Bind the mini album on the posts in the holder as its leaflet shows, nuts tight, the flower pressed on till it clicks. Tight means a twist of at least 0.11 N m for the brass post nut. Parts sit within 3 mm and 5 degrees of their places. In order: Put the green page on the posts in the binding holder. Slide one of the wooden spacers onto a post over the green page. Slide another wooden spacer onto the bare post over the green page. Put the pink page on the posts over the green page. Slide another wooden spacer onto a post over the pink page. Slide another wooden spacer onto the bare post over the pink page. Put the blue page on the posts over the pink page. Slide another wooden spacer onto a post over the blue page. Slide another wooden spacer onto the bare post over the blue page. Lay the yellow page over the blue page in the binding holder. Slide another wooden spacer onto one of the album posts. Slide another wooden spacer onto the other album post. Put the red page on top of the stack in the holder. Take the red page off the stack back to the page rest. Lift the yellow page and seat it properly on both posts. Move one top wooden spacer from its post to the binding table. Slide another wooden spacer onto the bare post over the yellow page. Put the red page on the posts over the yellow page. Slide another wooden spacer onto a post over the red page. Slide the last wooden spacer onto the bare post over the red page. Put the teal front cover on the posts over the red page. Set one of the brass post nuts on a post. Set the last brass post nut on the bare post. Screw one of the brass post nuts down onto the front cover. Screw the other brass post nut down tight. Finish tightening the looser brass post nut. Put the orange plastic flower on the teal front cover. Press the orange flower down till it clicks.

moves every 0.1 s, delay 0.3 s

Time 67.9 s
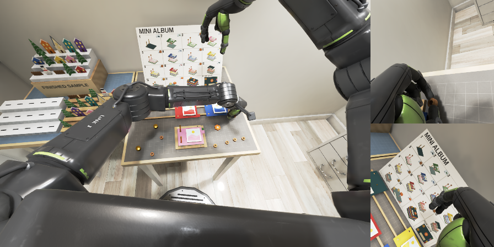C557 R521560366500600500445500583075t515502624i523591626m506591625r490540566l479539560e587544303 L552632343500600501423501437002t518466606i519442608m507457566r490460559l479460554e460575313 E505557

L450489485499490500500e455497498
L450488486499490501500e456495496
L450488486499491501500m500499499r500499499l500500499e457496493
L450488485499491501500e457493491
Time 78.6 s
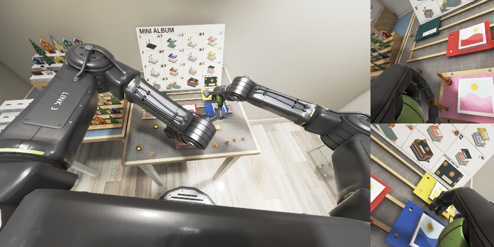C557 R535626359500600502489498599068t515505624i523589626m506588625r490540566l479539560e602577290 L494624311500600500562500421003t518466606i519442608m507455563r490458556l478458551e443553318 E505557

L500518499
L499520499
L499516499
L500510499t500497499i501505498e499512499
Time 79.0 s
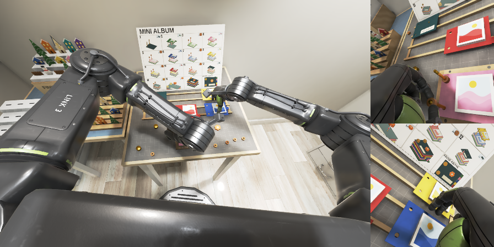C557 R535627359500600502489498599068t515505624i523589626m506588625r490540566l479539560e602577290 L494628311500600500562500421003t518466606i519442607m507455563r490458556l478458551e444556318 E505557

Lt500499499i500501499
Lt500501500i500499500
L499499499t500503500i499497499
Lt500505500i500496500
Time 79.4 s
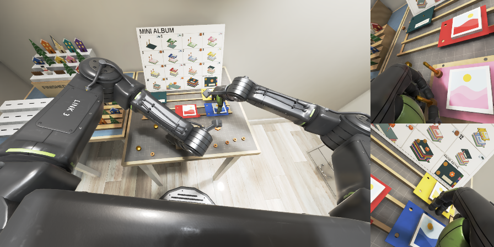C557 R535627359500600502489498599068t515505624i523589626m506588625r490540566l479539560e602577290 L494636311500600500562500421003t518466606i519442608m507455563r490457556l478458551e444561318 E505557

Li500497500
Lt500501500i500497500m500501503r500501502l500501502
Lm500501506r500503504l500501503
R500500499 Lm500500506r500502506l501503504
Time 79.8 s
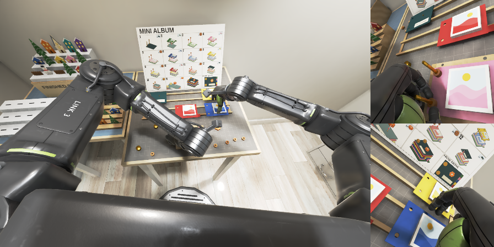C557 R535626359500600502489498599068t515505624i523589626m506588625r490540566l479539560e602577290 L494636311500600500562500421006t517468606i518440607m507455563r490457556l478458551e444562318 E505557

R500505499501501500500 Lm500500506r500501504l501501505
R501511500e499503499 L500498499m500501505
R500513500e499503499 L500491499m500501504r500500502l500500503
R499511500t500505500i500496500m500495500 L499482500r500500502
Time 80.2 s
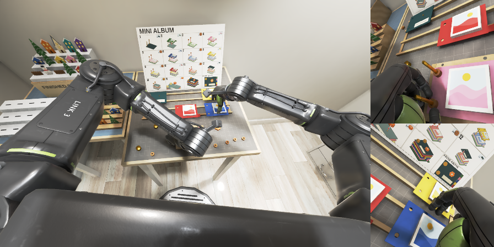C557 R535626359500600502489498599068t515505624i523589626m506588625r490540566l479539560e602577290 L493636311500600500562500421010t517471606i518436607m507456567r490459559l478459553e444562318 E505557

R499506499 L498471500r500500502
L496465502500501500500t500502500i499498500r500500502l501500501
R499501498t500501500i500501500m500499500 L485476514500505500500r500500502e479471499
Rt500506500i500498500m500497500r500500499l500500499 L474492528500508500500e464469497
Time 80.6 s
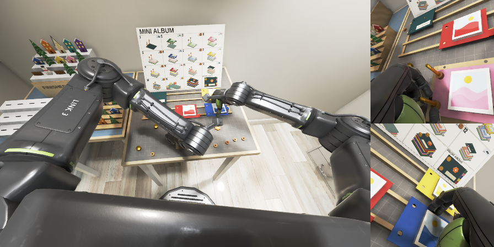C557 R536632359500600503490497599067t515506624i523588626m506587625r490540566l479539560e601579289 L494632311500600500562500421009t517470606i518436607m507457574r490460564l478461558e443560318 E505557

Rt500510500i500496500m500495500r500500497l501500497 L467501536500510500500i500499500e455477493
R499500499t501511500i500495500 L465503537500511500500e450491489
R499496499r500500497l501501497 L464503537501511500500
R499491498r500500497l501500497 L464503537501511500500
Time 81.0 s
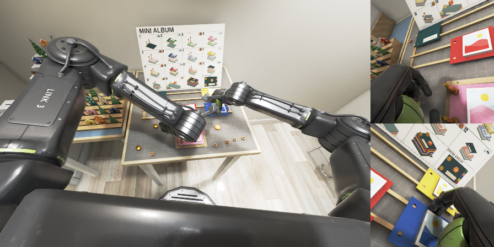C557 R536632360499600503490496599063t515508624i523586626m506586625r490540566l479539559e601579289 L487622318500600500556500417012t518472606i517434608m507457574r490460566l479461559e434548317 E505557

R496484494t500512499i500494500m500493499r500500497l500500498 L465503537501511500500
R490480487r500500497l500500498 L465503536501511500500e463496481
R479481475 L465503536501511500500e467495481
R470484465r500501497l500501498 L465503537500511500500
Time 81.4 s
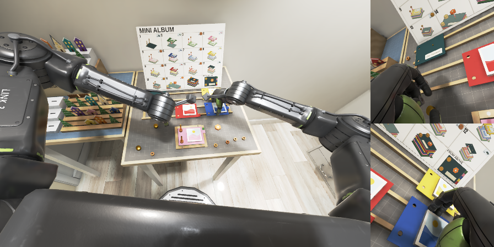C557 R536630359500600503490497599062t515509625i524585626m506585626r490540562l479539556e602579289 L472624334500600500542500409012t518472606i517434608m507457574r490460566l479461559e413544311 E505557

R467487461 L465503537500511500500
R466486461e483500513 L465503536501510500500
R466486461t501513499r499501499l500501499 L465503536501510500500
R467487461 L467503536501511500500e487510490
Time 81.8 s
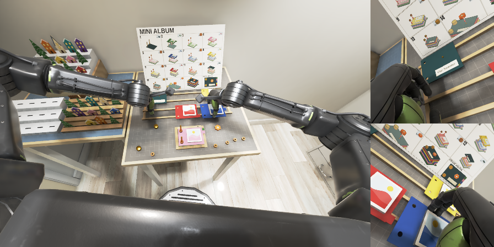C557 R527624349499600503490496599062t514508624i524585626m507585625r490540559l479540553e600578290 L457627351500600499525499403012t518472606i517434608m507457574r490460566l479461559e398544302 E505557

R468488461499500500500 L470505533501511500500e492513494
R470490464t502513499r500501499l500501499 L474508528500509500500e497511498
R479497475 L484510518500505500500e502510503
R489504486 L493511509501502500500e503507503
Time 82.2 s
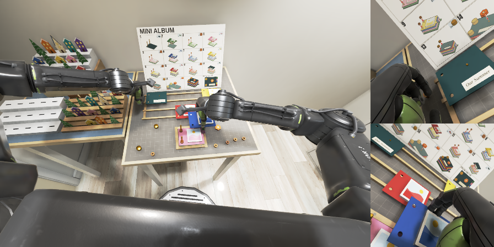C557 R515618334499600504490496599062t515508624i524585626m507585625r490541557l478541552e592579296 L443628365500600500511500401012t518472606i517434608m507457574r490460566l479461559e391546296 E505557

R497506493 L499508502e503505503
L501502499
R500498498500500500500
hold
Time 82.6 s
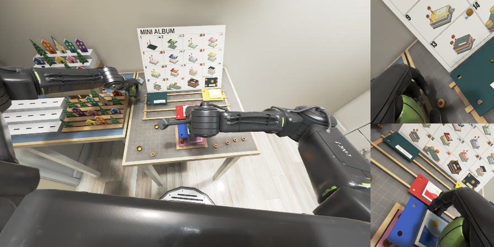C557 R504617321500600503490497599062t515508624i524585626m507585625r490542556l478542551e582582300 L433634376500600500500500400012t518472606i517433608m507457574r490460566l479461559e392550297 E505557

hold
hold
hold
R502499500 L502498499
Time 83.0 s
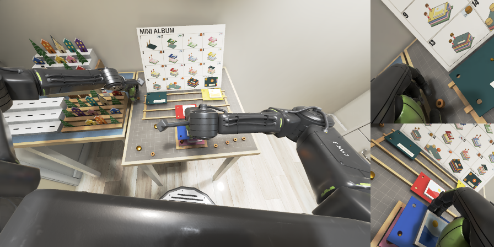C557 R503618320500600503491497600062t515508624i524585626m507585625r490542556l478542551e581582300 L433634376500600500500500400012t518472606i517433608m507457574r490460566l479461559e391551297 E505557

R502500500
hold
hold
hold
R502499498500500499500
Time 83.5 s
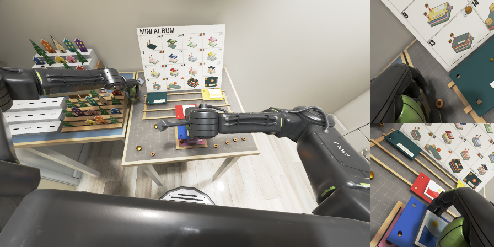C557 R503618320500600502491498600062t515508624i524585626m507585625r490542556l478542551e582582300 L433634376500600500500500400012t518472606i517433608m507457574r490460566l479461559e391551297 E505557

hold
R501500499
R501501499
R501502499
R501501499501500500500t500513499r500501500
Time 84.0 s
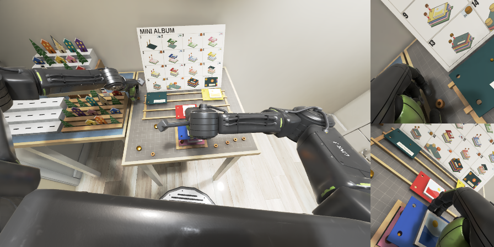C557 R504618320501600502491498600062t515508624i524585626m507585625r490542556l478542551e582582300 L433634376500600500500500400012t518472606i517433608m507457574r490460566l479461559e391550297 E505557

R501500499
hold
hold
R501506498 L502506500
